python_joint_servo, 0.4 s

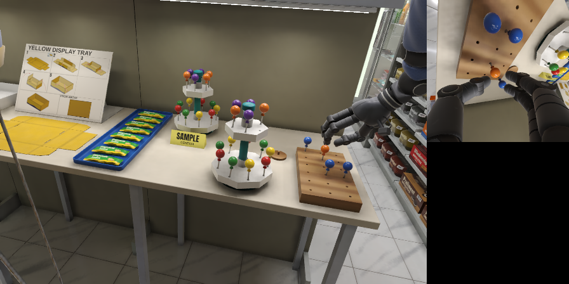R joints 72 104 -121 72 -23 48 -10, 313 -972 84, 43 38 -82, -3 91 41, 28, tips 0 -26 176, 15 25 178, -15 24 178. Torso joints 891. Base. Camera -383 -432 464, 87 -19 -46, -19 -98 5
arm.servo_j([1.253, 1.808, -2.114, 1.265, -0.400, 0.832, -0.167])
arm.gripper.move(0.028)
arm.move_thumb(0.000, -0.026, 0.176)
arm.move_index(0.015, 0.025, 0.178)
arm.move_middle(-0.015, 0.024, 0.178)
torso.move(0.891)
base.move(0.000, 0.000, 0.000)

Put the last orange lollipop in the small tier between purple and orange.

arm.servo_j([1.267, 1.799, -2.145, 1.261, -0.368, 0.819, -0.148])
arm.move_thumb(0.000, -0.025, 0.176)
